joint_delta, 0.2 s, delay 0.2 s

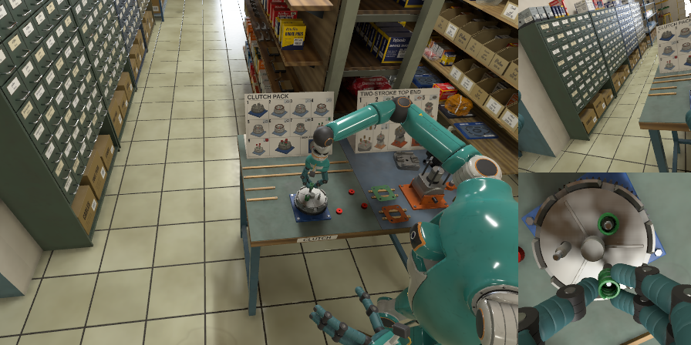R joints 104 60 -93 87 105 -77 45, 525 -215 114, 0 1 -100, 100 1 0, 7, tips 0 -12 145, 12 13 146, -12 12 146. L joints -6 52 53 137 -76 53 -124, 360 335 337, 81 -58 -7, -56 -75 -36, 126, tips 0 75 145, 12 -74 147, -12 -74 147. Torso joints 477. Base. Camera 445 679 1011, 23 -68 -70, -93 -36 4

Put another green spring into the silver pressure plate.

R479494496502484521504493t500502499i500498499m500499499 B500500500
